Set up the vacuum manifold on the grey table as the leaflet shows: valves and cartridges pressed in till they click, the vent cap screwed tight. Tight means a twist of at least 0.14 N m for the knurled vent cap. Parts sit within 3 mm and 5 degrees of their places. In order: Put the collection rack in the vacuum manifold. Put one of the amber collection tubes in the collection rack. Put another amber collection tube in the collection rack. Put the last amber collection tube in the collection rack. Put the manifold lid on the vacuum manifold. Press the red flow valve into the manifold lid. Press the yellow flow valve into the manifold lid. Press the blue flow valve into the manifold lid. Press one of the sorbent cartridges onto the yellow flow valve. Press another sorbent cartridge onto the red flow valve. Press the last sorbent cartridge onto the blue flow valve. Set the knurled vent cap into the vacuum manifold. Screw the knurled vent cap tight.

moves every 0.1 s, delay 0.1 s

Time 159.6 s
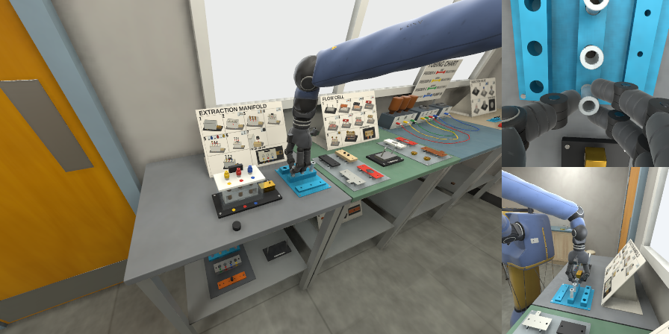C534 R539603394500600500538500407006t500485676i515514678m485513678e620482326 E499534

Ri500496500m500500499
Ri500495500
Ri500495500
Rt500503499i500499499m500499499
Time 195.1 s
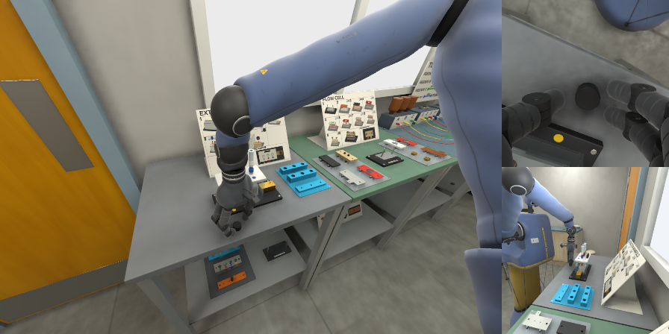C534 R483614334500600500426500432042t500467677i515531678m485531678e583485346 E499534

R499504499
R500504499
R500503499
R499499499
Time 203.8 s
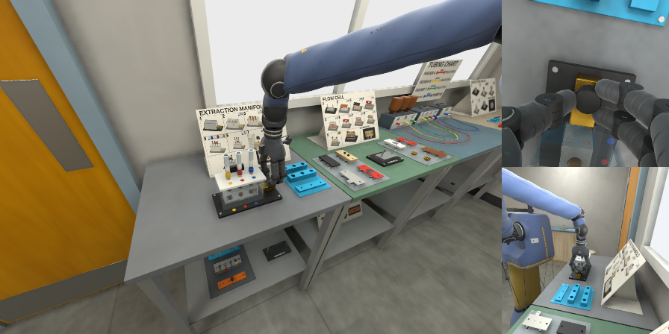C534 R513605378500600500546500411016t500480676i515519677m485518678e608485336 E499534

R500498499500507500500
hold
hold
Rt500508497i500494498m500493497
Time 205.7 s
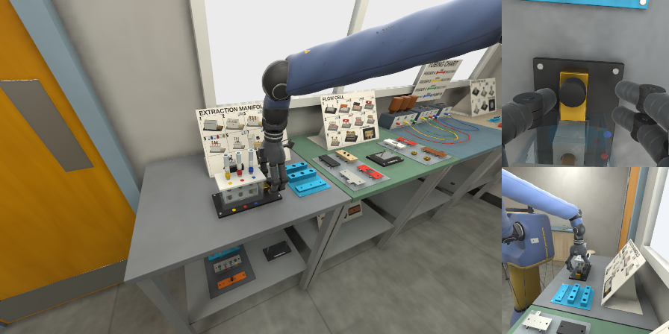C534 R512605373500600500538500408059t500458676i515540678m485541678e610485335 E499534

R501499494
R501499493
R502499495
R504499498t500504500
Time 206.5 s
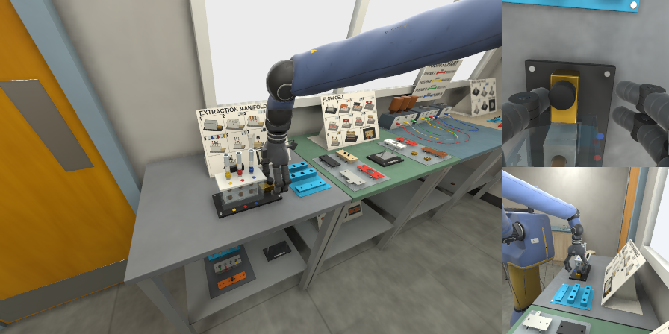C534 R515605372500600500539500408065t500453677i515540678m485541678e613486334 E499534

R506499499t500510499
R506499498t500511499
R506499497t500512498
R506499496t500512498
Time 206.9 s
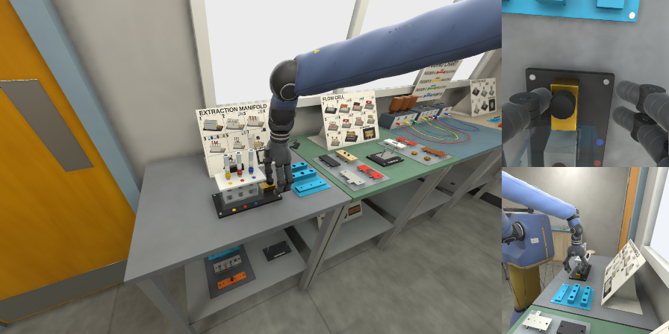C534 R517605372500600500538500408064t500454677i515540678m485541678e614485333 E499534

R505499495t500513498
R504499494t500513498
R504499494t500513498
R503499493
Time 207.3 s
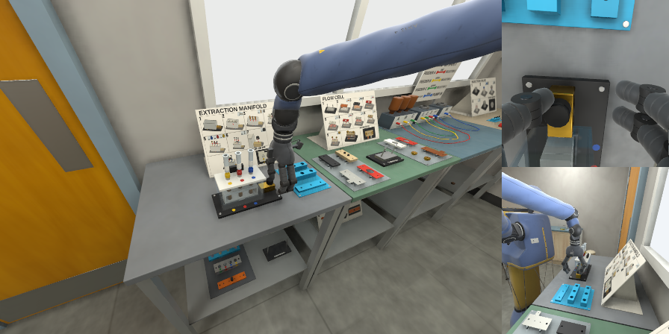C535 R520605372500600500538500407062t500456677i515540678m485541678e616485331 E499534

R502498492t500512498
R500498491
R499498491
R499498492t500503499
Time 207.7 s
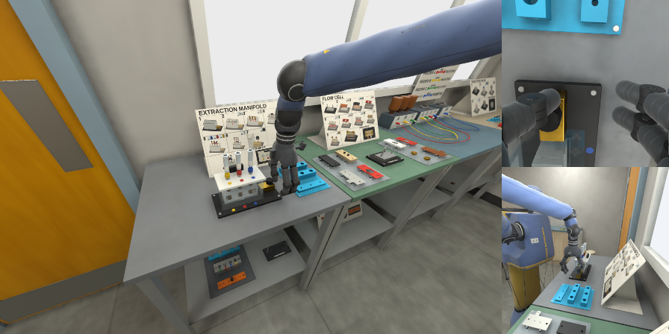C534 R521605370500600500537500407053t500464676i515540678m485541678e618486330 E499534

R498499493t500499500
R497499494t500496501
R497499494t500494501
R497499494t500493501
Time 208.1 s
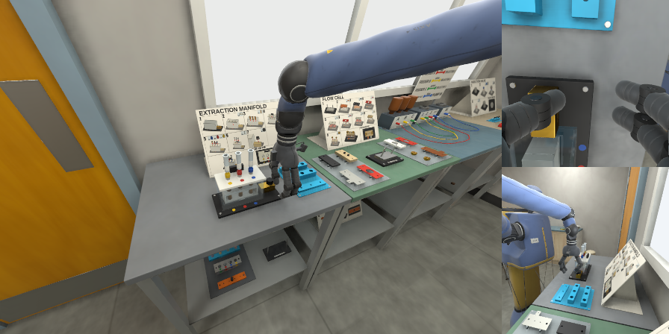C534 R522605367500600500537500407050t500468675i515540678m485541678e619486330 E499534

R497499493t500492501
R495499494t500491502
R494499495t500491502
R493499496t500491502
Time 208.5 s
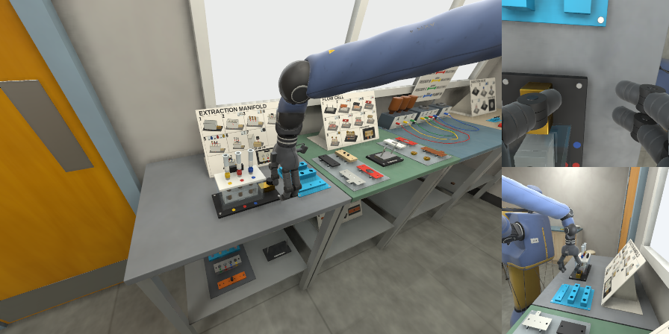C534 R521605365500600500537500407054t500464675i515540678m485541678e619486330 E499534

R492500496t500490501
R492500497t500489501
R492500499t500488501e495498502
R491500500t500487501
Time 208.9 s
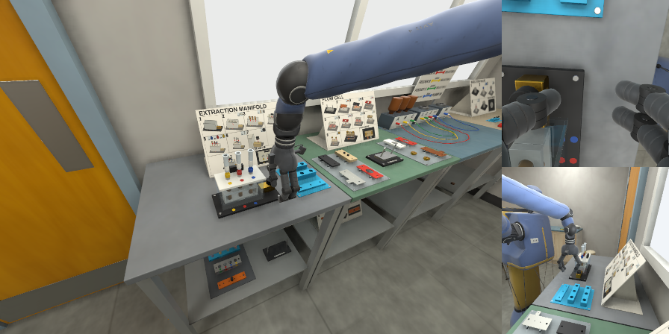C534 R519605363500600500537500407055t500463676i515540678m485541678e618485331 E499534

R491500500t500486502
R491500501t500485502
R492500503t500484502
R493500504t500483502
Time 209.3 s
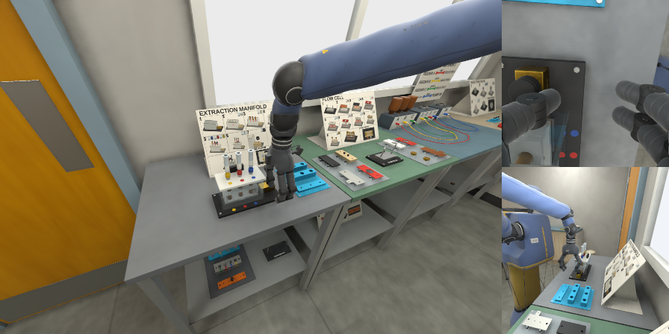C534 R517605363500600500538500407055t500463676i515540678m485541678e616484332 E499534

R494500505
R495500506t500483501
R495500507t500482501
R497500508t500482501
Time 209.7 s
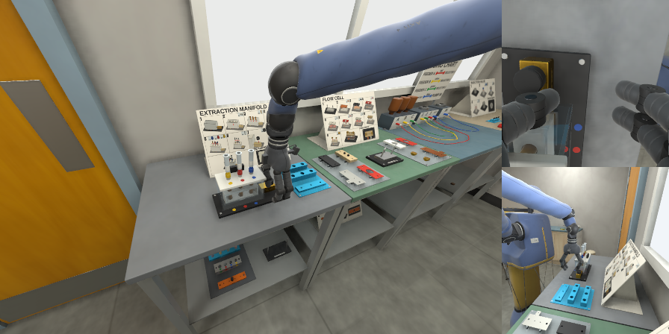C534 R514605363500600500539500408057t500461676i515540678m485541678e614484333 E499534

R499500508t500483501
R500500507t500488500
R499499506t500495500
R498499505t500502500
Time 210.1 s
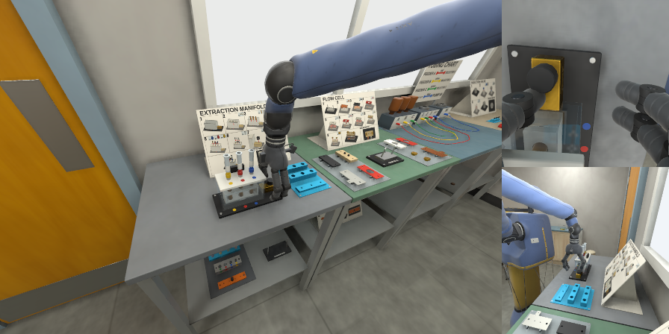C534 R513605366500600500540500408073t500445677i515540678m485541678e612484334 E499534

R499499505t500506500
R500499504t500508500
R500499504t500509499
R501499504t500509499
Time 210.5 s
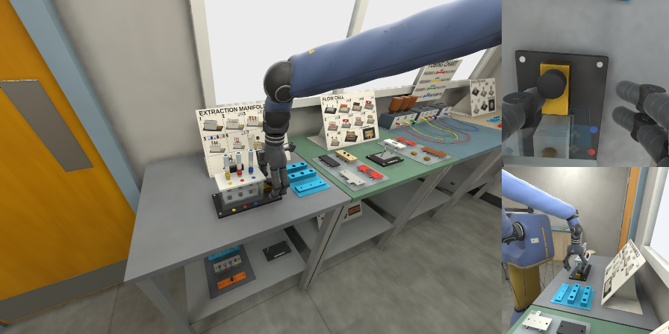C534 R512605368500600500538500408070t500448677i515540678m485541678e611485334 E499534

R503499504t500509499
R504498504t500509499
R505498503t500509499
R505498503t500510499
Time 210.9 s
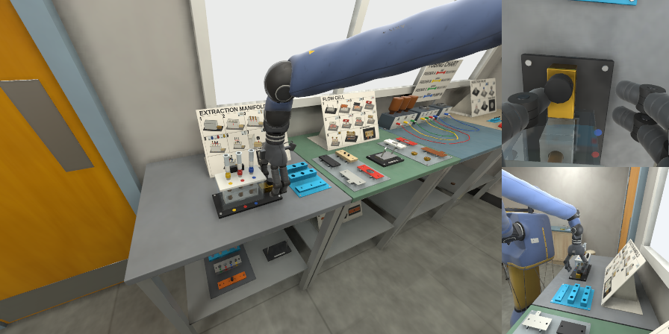C534 R513605370500600500539500408065t500453677i515540678m485541678e612485334 E499534

R506498502t500511499
R506498500t500511499
R506498499t500512499
R506498498
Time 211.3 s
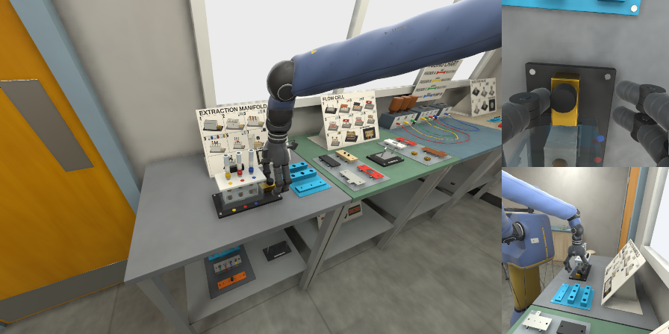C534 R515605372500600500538500408064t500454677i515540678m485541678e613486334 E499534

R505498498t500513498
R505498497t500514498e504499497
R505499495
R505499494t500514498
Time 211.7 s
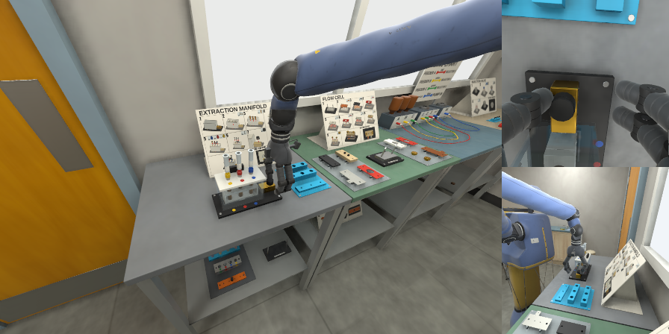C535 R518605372500600500538500407063t500455677i515540678m485541678e615485332 E499534

R505499494t500515497
R504498493
R502498492t500513497
R500498492
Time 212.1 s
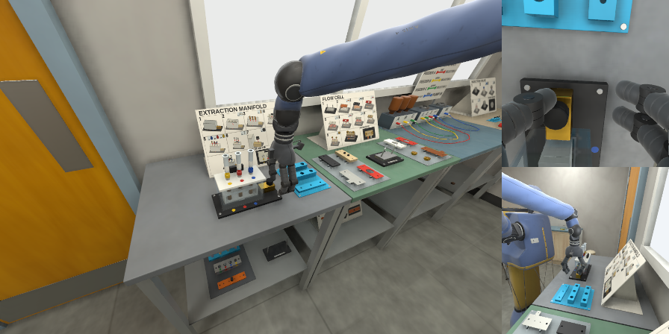C535 R520606371500600500537500407059t500459677i515540678m485541678e617486331 E499534

R499497492t500508498
R498497492t500504499
R498498493t500499500
R498499493t500496501
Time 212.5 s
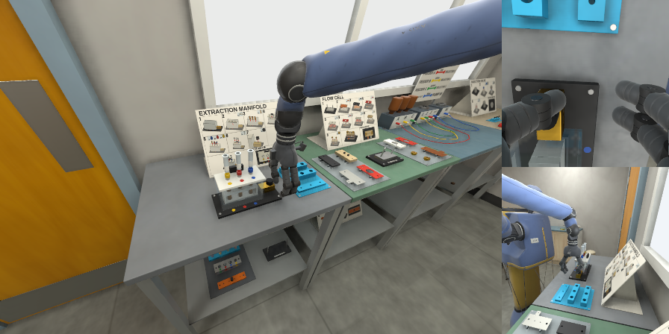C534 R521605369500600500537500407049t500469674i515540678m485541678e618486330 E499534

R498499493t500494501
R498499493t500493502
R497499494t500492502
R495499494t500492502
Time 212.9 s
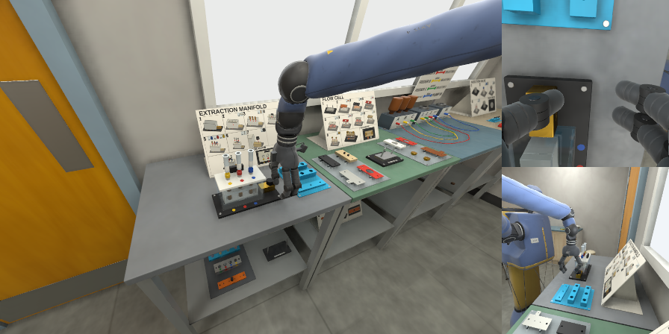C534 R522605367500600500537500407052t500465675i515540678m485541678e619486330 E499534

R494499494t500492501
R494499494t500491501
R493499495t500490501
R492499497t500490501
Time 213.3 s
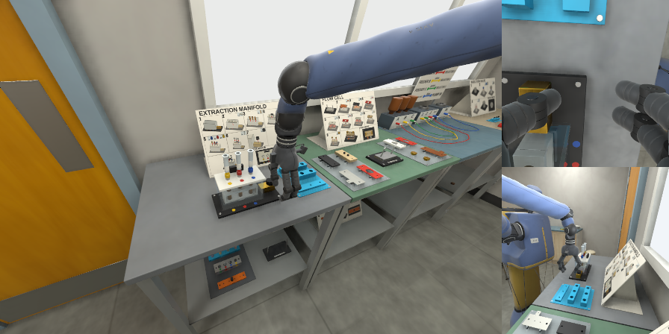C534 R521605364500600500537500407055t500463676i515540678m485541678e619486330 E499534

R492499498t500490501
R491499498t500488502
R491499498t500487502
R491499500t500486502e494498502
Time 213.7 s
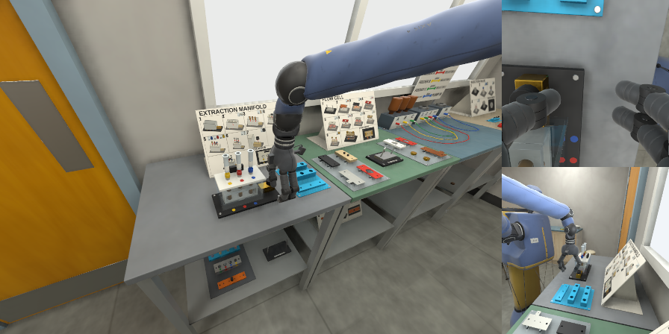C534 R519605363500600500537500407055t500463676i515540678m485541678e618485331 E499534

R491500502
R491500503t500485501
R492500504t500484501
R494500505t500483501
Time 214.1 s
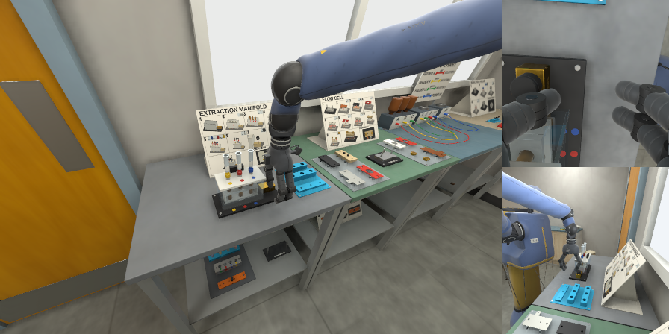C534 R516605363500600500538500408055t500462676i515540678m485541678e615484332 E499534

R495500506t500483501
R495500507t500482501
R496500508t500481501
R498499508
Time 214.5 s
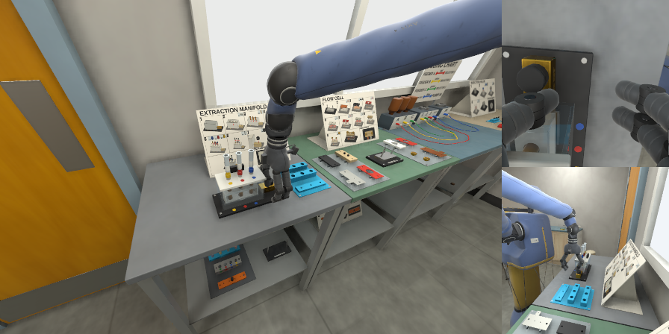C534 R513605364500600500539500408057t500461676i515540678m485541678e613484334 E499534

R499499507
R500499506
R499499505t500499501
R499499505t500504501
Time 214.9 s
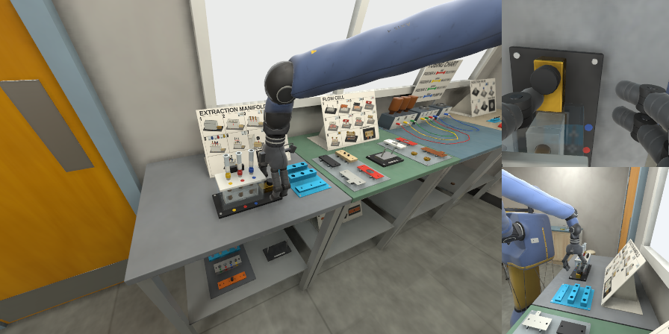C534 R513605366500600500539500408074t500443677i515540678m485541678e612484334 E499534

R498499504t500509500
R499499504t500512499
R501498504t500512499
R503498504t500511499
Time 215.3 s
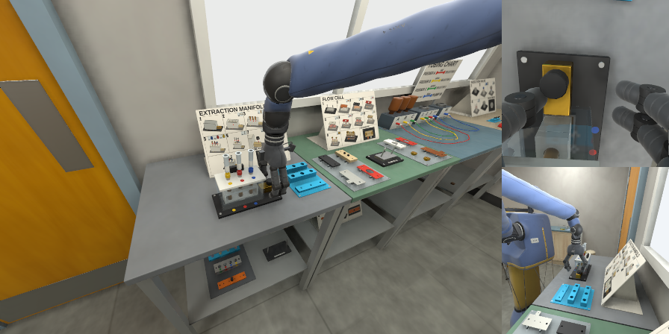C534 R512605369500600500538500408068t500450677i515540678m485541678e611485335 E499534

R504498504t500510499
R505499503t500510499
R506499501t500511498
R506498500t500511498
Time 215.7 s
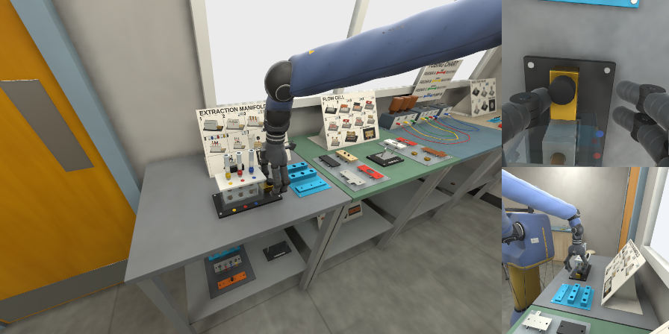C534 R514605371500600500539500408064t500454677i515540678m485541678e612485334 E499534

R506498500t500512498
R506498500t500513498
R506498498t500514498
R506498497
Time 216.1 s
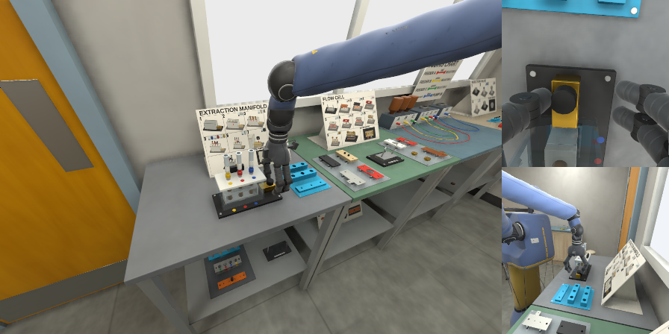C534 R516605372500600500538500408063t500454677i515540678m485541678e614486333 E499534

R505498496t500515497e504499496
R505498496
R504498495t500515497
R504498493t500515497
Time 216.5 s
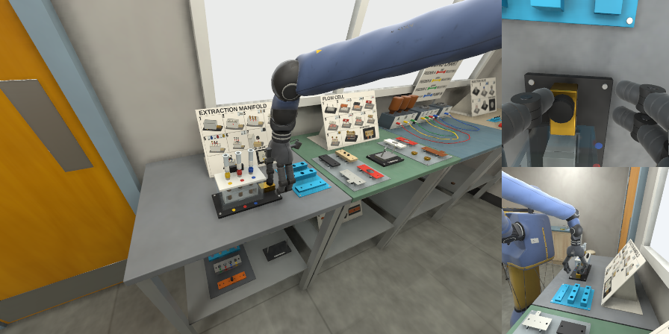C535 R518605372500600500538500407062t500456677i515540678m485541678e615485332 E499534

R503498492
R503498492
R501498492
R499497492
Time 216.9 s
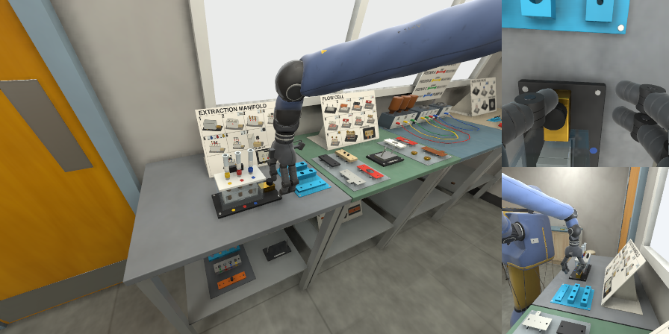C535 R521605371500600500537500407056t500462676i515540678m485541678e617485331 E499534

R498497492t500504500
R499499493t500499501
R499499493t500495502
R499499494t500492502
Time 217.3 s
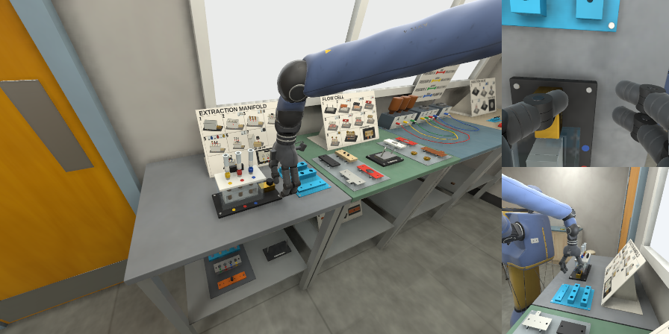C534 R522605369500600500537500407047t500470674i515540678m485541678e619485330 E499534

R498499494t500491502
R497499493t500491501
R496499493t500491501
R495499494t500491501
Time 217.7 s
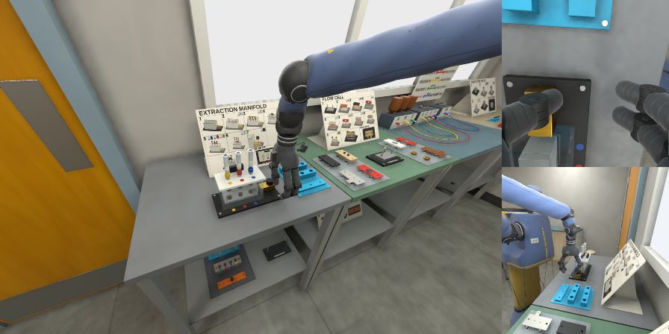C534 R522605366500600500538500407053t500464676i515540678m485541678e619485330 E499534

R493499495t500491501
R492499495
R491499496t500490501
R492499497
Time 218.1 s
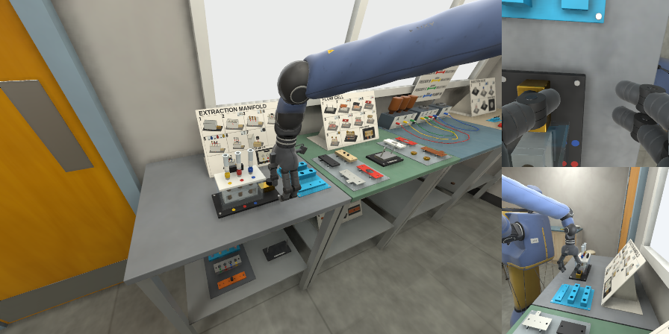C534 R520605364500600500537500407056t500462676i515540678m485541678e619485330 E499534

R492499498t500489501
R491499499t500488501
R491499500t500487502
R491499501t500486502
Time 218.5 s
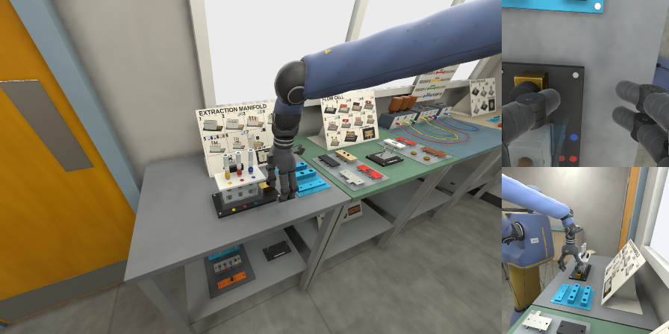C534 R518605363500600500538500407055t500462676i515540678m485541678e617485331 E499534

R492499502t500485502e494498502
R492500504
R493500505t500484501
R493500506t500482501
